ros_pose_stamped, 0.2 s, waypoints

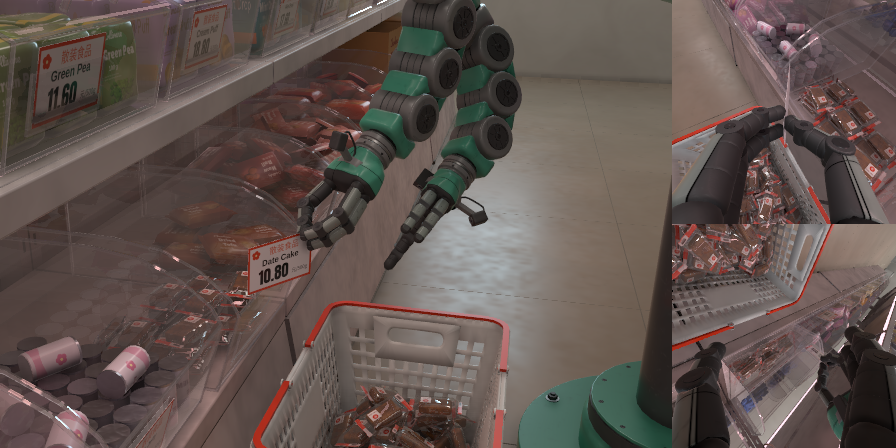R 484 38 134, 50 67 -55, -24 72 65, 126, tips 0 -75 145, 12 74 146, -12 74 147. L 613 160 193, 51 62 -60, 78 -63 1, 0, tips 0 7 145, 12 -6 146, -12 -5 146. Camera 469 1210 593, 9 -94 -34, -99 -11 1
right_pose: {position: {x: 0.4836, y: 0.0382, z: 0.1338}, orientation: {x: -0.013, y: 0.882, z: 0.374, w: 0.288}}
right_gripper: {position: 0.1261}
right_thumb: {thumb_x: 0.0000, thumb_y: -0.0750, thumb_z: 0.1451}
right_index: {index_x: 0.0115, index_y: 0.0738, index_z: 0.1465}
right_middle: {middle_x: -0.0115, middle_y: 0.0739, middle_z: 0.1468}
left_pose: {position: {x: 0.6128, y: 0.1601, z: 0.1927}, orientation: {x: -0.805, y: -0.388, z: -0.406, w: 0.189}}
left_gripper: {position: 0.0000}
left_thumb: {thumb_x: 0.0000, thumb_y: 0.0072, thumb_z: 0.1448}
left_index: {index_x: 0.0115, index_y: -0.0061, index_z: 0.1463}
left_middle: {middle_x: -0.0115, middle_y: -0.0054, middle_z: 0.1464}

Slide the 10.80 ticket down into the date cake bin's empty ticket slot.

right_pose: {position: {x: 0.4836, y: 0.0381, z: 0.1337}, orientation: {x: -0.013, y: 0.882, z: 0.374, w: 0.288}}
right_thumb: {thumb_x: 0.0000, thumb_y: -0.0760, thumb_z: 0.1450}
right_index: {index_x: 0.0115, index_y: 0.0740, index_z: 0.1462}
right_middle: {middle_x: -0.0115, middle_y: 0.0738, middle_z: 0.1462}
left_pose: {position: {x: 0.6133, y: 0.1627, z: 0.1797}, orientation: {x: -0.738, y: -0.505, z: -0.420, w: 0.155}}
left_thumb: {thumb_x: 0.0000, thumb_y: -0.0010, thumb_z: 0.1412}
left_index: {index_x: 0.0115, index_y: 0.0004, index_z: 0.1437}
left_middle: {middle_x: -0.0115, middle_y: 0.0010, middle_z: 0.1438}
